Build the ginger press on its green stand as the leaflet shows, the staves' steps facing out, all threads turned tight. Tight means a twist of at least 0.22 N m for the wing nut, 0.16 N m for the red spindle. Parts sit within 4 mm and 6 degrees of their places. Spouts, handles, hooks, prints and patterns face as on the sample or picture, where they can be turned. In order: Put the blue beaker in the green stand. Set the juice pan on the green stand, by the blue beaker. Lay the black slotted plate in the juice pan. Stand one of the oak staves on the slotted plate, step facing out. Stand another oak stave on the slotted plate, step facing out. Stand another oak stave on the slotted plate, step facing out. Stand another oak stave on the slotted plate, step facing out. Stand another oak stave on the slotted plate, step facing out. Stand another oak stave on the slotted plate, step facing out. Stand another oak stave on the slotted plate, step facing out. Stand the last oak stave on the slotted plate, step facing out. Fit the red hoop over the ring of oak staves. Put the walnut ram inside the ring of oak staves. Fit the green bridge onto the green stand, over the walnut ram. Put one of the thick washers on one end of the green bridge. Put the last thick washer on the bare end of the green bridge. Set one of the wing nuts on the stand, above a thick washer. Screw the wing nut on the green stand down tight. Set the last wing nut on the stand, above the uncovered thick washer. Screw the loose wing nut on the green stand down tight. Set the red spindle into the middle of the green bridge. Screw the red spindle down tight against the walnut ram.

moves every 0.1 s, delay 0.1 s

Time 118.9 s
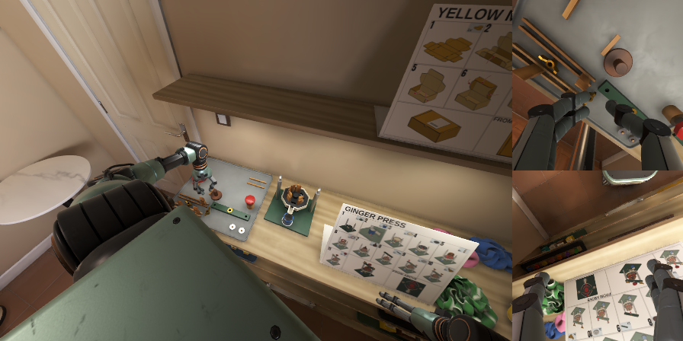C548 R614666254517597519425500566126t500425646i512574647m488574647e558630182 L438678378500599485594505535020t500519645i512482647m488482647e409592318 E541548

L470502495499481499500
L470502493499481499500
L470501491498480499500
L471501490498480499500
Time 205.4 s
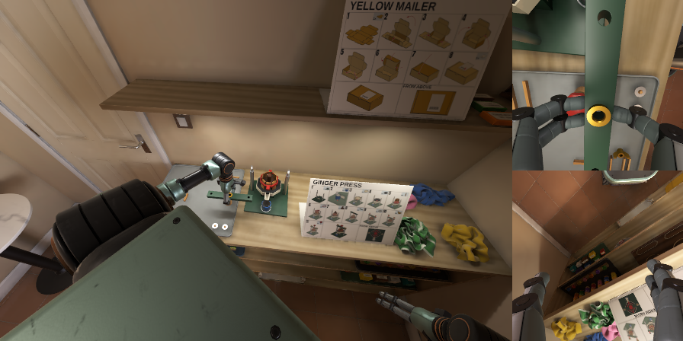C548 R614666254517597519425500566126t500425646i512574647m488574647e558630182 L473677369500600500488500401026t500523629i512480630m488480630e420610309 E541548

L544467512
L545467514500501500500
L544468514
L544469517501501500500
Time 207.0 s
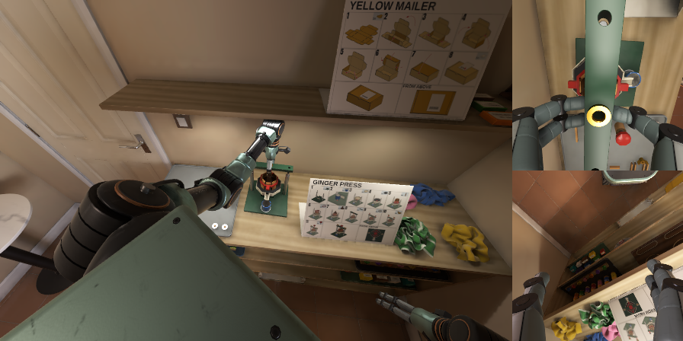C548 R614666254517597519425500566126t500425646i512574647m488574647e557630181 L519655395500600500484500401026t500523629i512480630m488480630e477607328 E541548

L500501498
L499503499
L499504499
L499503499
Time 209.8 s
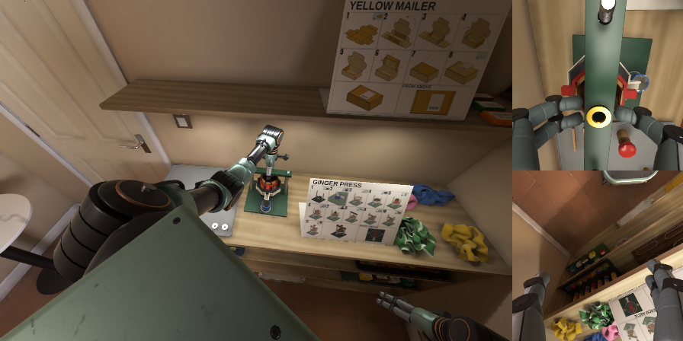C548 R614666254517597519425500566126t500425646i512574647m488574647e557630181 L519665395500600500484500401039t500530630i512473631m488473631e478608327 E541548

hold
L500498499
L500492499
L500485498
L499480497
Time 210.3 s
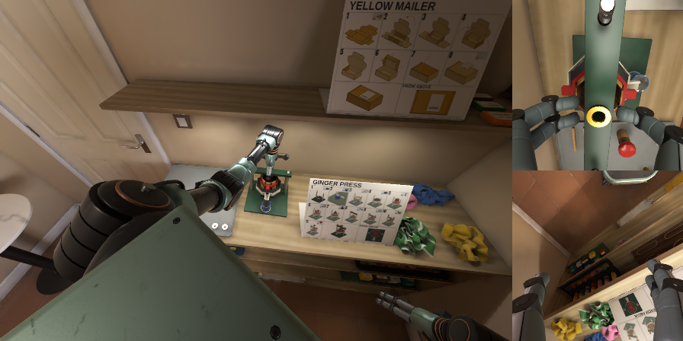C548 R614666254517597519425500566126t500425646i512574647m488574647e557630181 L519664395500600500484500401043t500531629i512471631m488471631e478608327 E541548

L497479494500499500500
L490479487500497500500
L482480477500495500500
L473487467500491500500
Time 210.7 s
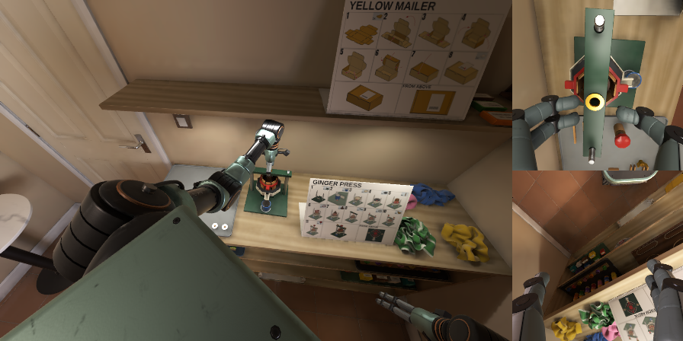C548 R614666254517597519425500566126t500425646i512574647m488574647e557630181 L518656393500600501486500401043t500531629i512471631m488471631e475609326 E541548

L465496461499488500500t500494500i500503500m500503500
L462506459499485500500i500505500m500505500
L460511458499483500500m500505500
L462515460499482500500t500499500i500501500m500501500
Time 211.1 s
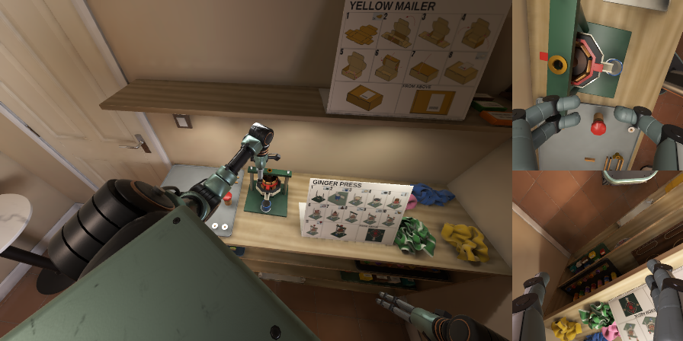C548 R614666254517597519425500566126t500425646i512574647m488574647e557630181 L505654379500600501502501400037t500527629i512473631m488473631e456617319 E541548

L463517461500481500500t500495498i500504498m500504498
L462518462500481500500t500502500i500501500m500501500
L461517462500480500500t500496498i500506498m500506498
L459514463499480499500t500502501i500500501m500500501
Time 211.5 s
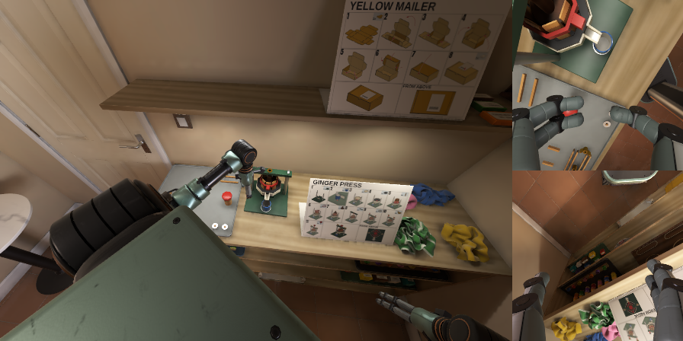C548 R614666254517597519425500566126t500425646i512574647m488574647e558630182 L489661363499600501528501404029t500523628i512477630m488477630e431616310 E541548

L459511465499481499500
L462510469499484500500
L469513476500487500500t500501501
L475526481500490500500
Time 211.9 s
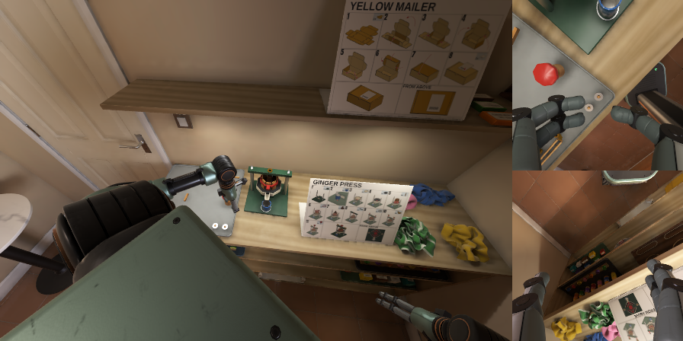C548 R614666254517597519425500566126t500425646i512574647m488574647e558630182 L474666349500600501552501414030t500525629i512477630m488477630e406598308 E541548

L481540486500493500500
L487550490499495500500
L491552493500497500500
L495549495500498500500
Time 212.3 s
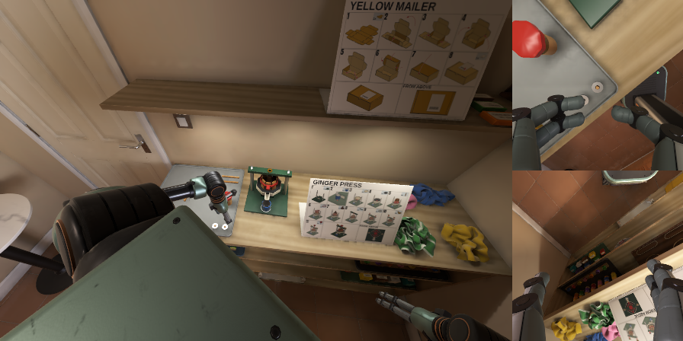C548 R614666254517597519425500566126t500425646i512574647m488574647e558630182 L465682343500600500561500421031t500525630i512477630m488477631e403599300 E541548

L498542497
L500532499
L500521499
L500511499
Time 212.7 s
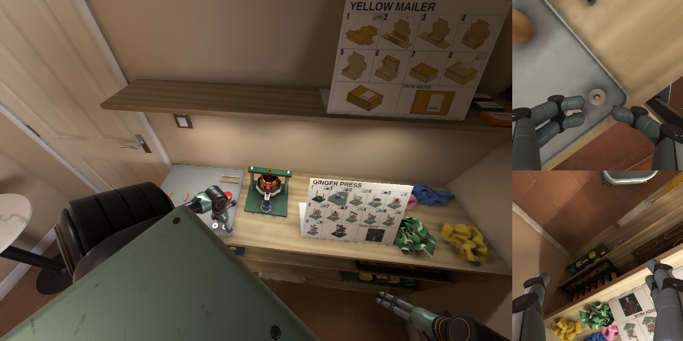C548 R614666254517597519425500566126t500425646i512574647m488574647e558630182 L464700342500600500563500422031t500525630i512477630m488477631e412613289 E541548

hold
hold
hold
hold
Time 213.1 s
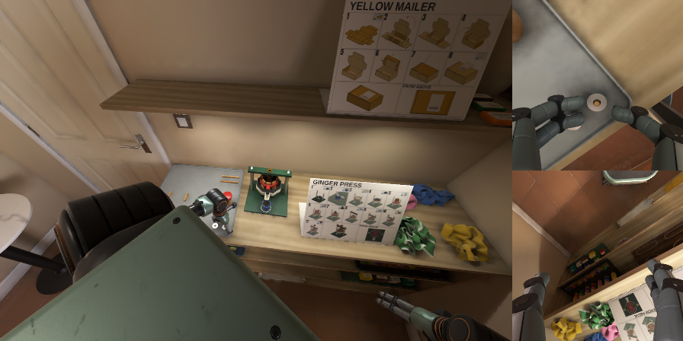C548 R614666254517597519425500566126t500425646i512574647m488574647e558630182 L464703342500600500563500422031t500525630i512477630m488477631e414614288 E541548

L499492499500502500500
L499486499500505500500
L499484498501509500500
L499486497500513500500
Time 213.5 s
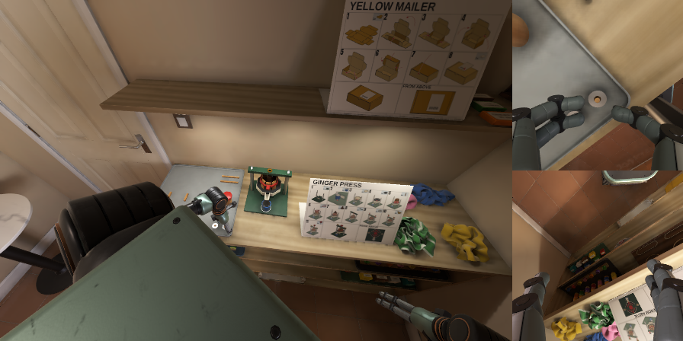C548 R614666254517597519425500566126t500425646i512574647m488574647e558630182 L464699342500600500559500419031t500525630i512477630m488477631e412613289 E541548

L499489497500517500500
L499492498500519500500
L499495497500519500500
L499497497500520500500
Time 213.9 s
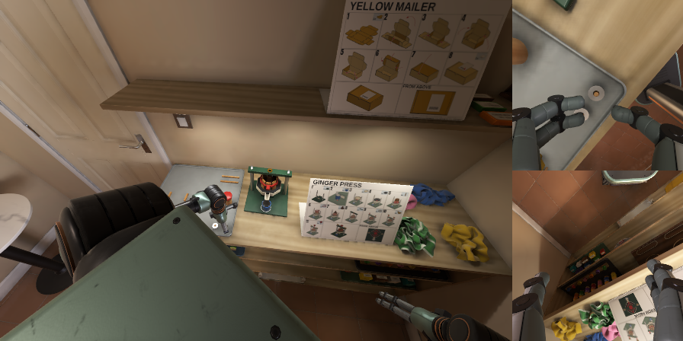C548 R614666254517597519425500566126t500425646i512574647m488574647e558630182 L463695341500600501538501407031t500525630i512477630m488477631e409610290 E541548

L499498497500520500500
L499498498500520500500
L499498498500520500500
L499498497500520500500
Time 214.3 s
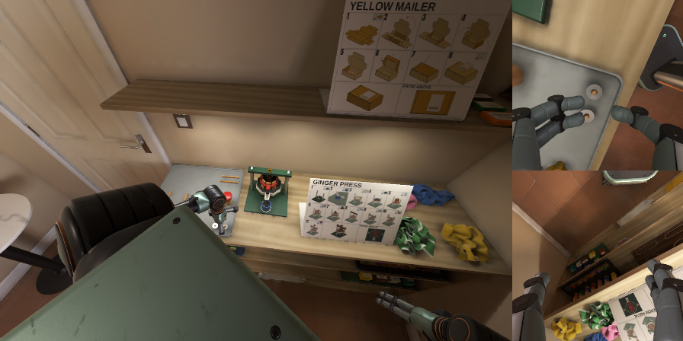C548 R614666254517597519425500566126t500425646i512574647m488574647e558630182 L463695341500600500510500401031t500525630i512477630m488477631e408609290 E541548

L500499497500519500500
L500500498500519500500
L499500498500519500500
L499499498500520500500
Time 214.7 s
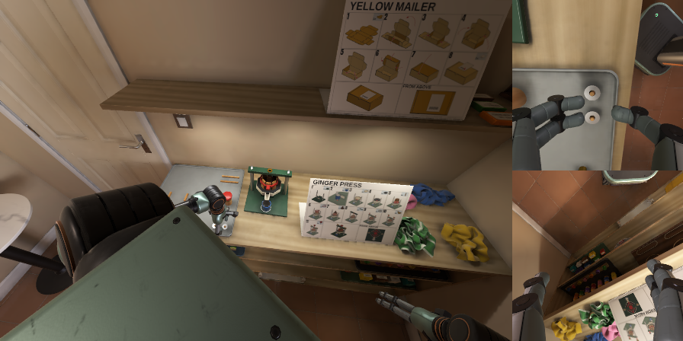C548 R614666254517597519425500566126t500425646i512574647m488574647e558630182 L463695340500600500482500402031t500525630i512477630m488477631e407608290 E541548

L499499497500520500500
L500500498500520500500
L500500498500520500500
L500500498500520500500
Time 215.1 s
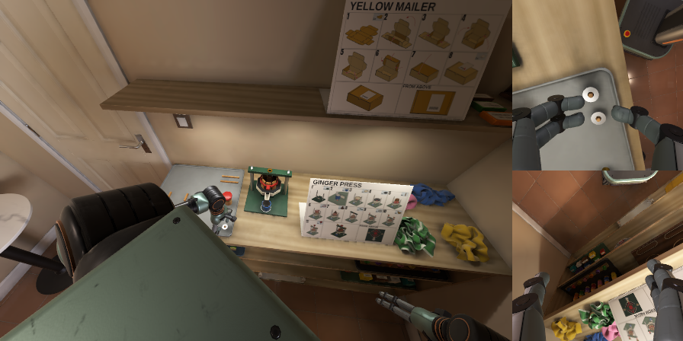C548 R614666254517597519425500566126t500425646i512574647m488574647e558630182 L463695340500600500455500411031t500525630i512477630m488477631e407608290 E541548

L499500497500519500500
L499500497500519500500
L500500498500520500500
L500500498500520500500
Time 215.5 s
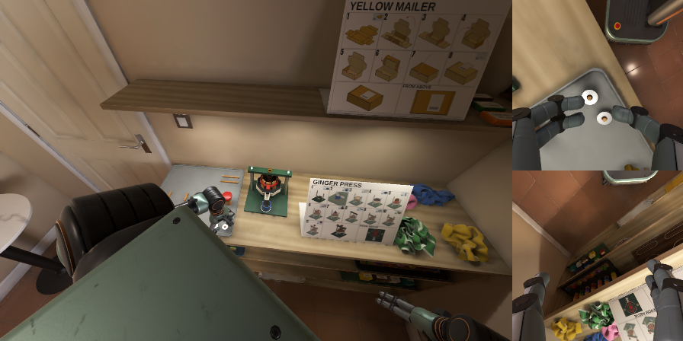C548 R614666254517597519425500566126t500425646i512574647m488574647e558630182 L462695339500600500432500427031t500525630i512477630m488477631e407608290 E541548

L500501498500520500500
L500501498500519500500
L500501498500520499500
L500500498500520499500
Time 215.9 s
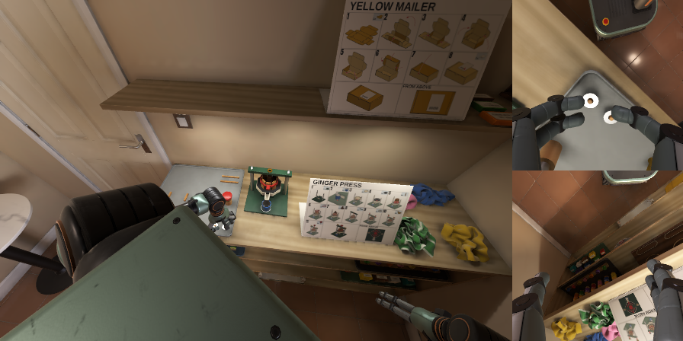C548 R614666254517597519425500566126t500425646i512574647m488574647e558630182 L463696339500600500414500449031t500525630i512477630m488477631e407609289 E541548

L499500498501519500500
L500500499501520500500
L500501499500520500500
L500501499500520500500
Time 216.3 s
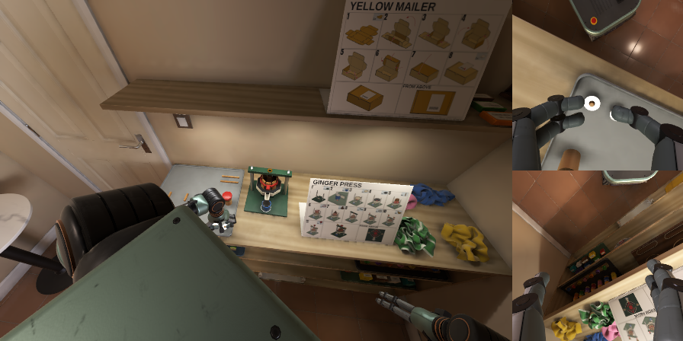C548 R614666254517597519425500566126t500425646i512574647m488574647e558630182 L463697338501600500403501476031t500525630i512477630m488477631e407609289 E541548

L500501499500519500500
L500500499500519500500
L500500499500520500500
L500501499500520500500
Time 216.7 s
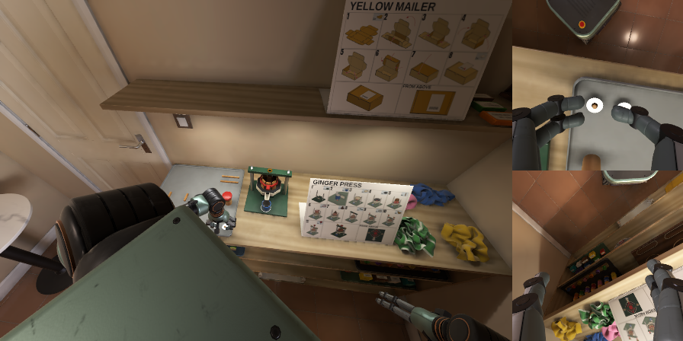C548 R614666254517597519425500566126t500425646i512574647m488574647e558630182 L463697338501600500400501503031t500525630i512477630m488477631e408609288 E541548

L500501499500520500500
L500501500500519500500
L500501500501519500500
L500501501501520500500
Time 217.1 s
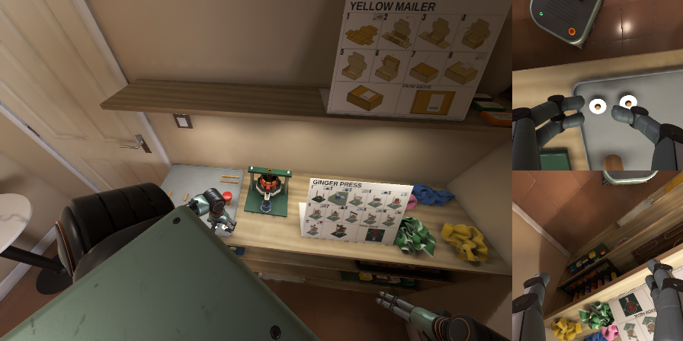C548 R614666254517597519425500566126t500425646i512574647m488574647e558630182 L463698339501600499405501532031t500525630i512477630m488477631e408610288 E541548

L500501501500520500500
L500501501500520500500
L501501501500520500500
L501502502500519500500
